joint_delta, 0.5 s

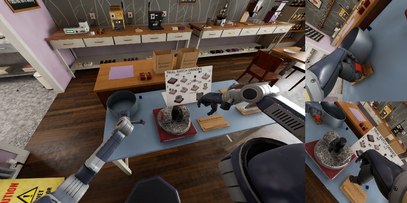R joints 101 87 -88 111 95 -56 -13, 398 -378 237, 0 0 -100, 94 35 0, 32, tips 15 15 124, 15 79 125, 6 43 75, -10 40 66, -21 39 60. L joints 26 26 -71 88 -20 -67 50, 551 82 53, 26 17 -95, -97 1 -26, 22, tips 15 -22 124, 15 -73 125, 6 -44 74, -10 -40 66, -21 -39 60. Torso joints 626. Base. Camera 111 -19 687, 67 -14 -73, -21 -98 0

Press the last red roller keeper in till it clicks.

R500500500500500500500501t500500500i500500500m500500500r500500500l500500499 L500500500500500500500480t500488498i501513497m500500498r500500498l500500498 B500500500
